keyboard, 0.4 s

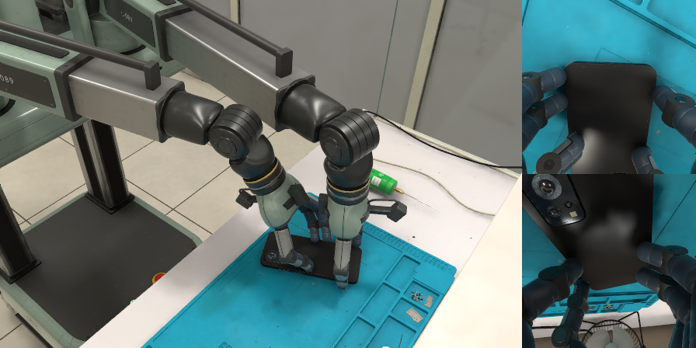R 85 618 533, 49 86 -12, 40 -10 91, 43, tips 0 -30 145, 12 30 147, -12 30 146. L 139 629 522, 10 100 0, -26 3 -96, 69, tips 0 44 145, 12 -42 146, -12 -42 146. Camera 648, 0 65 76, 100 0 0

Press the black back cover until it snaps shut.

R> a11 r20 s13 thumb 0 -1 0 L> r3 x15 thumb 0 3 1 index 0 -2 0 middle 0 -2 1
